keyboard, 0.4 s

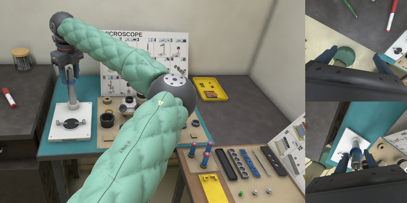R -270 521 826, 1 100 0, 58 -1 82, 48. L -581 425 595, 0 100 0, 90 0 44, 110. Camera 680, 6 59 81, 100 -10 0

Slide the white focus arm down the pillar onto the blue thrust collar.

R> d64 r13 s21 q6 z32 L> d1
